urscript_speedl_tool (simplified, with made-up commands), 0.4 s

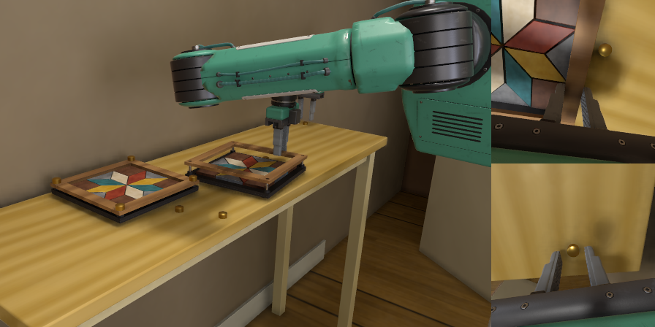R 238 388 1691, 0 100 0, -86 1 51, 33. L 107 367 1192, 0 100 0, 47 0 88, 24. Base. Camera 1280, 1 33 95, 100 -4 0

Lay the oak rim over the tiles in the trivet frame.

right: speedl(in_tool([0.000, 0.001, 0.037, -0.01, 0.00, 0.00]), a=5)
right: rq_move(179)
left: speedl(in_tool([0.000, 0.001, 0.014, 0.00, 0.00, 0.00]), a=5)
left: rq_move(255)
set_base([0.000, 0.000, 0.000])
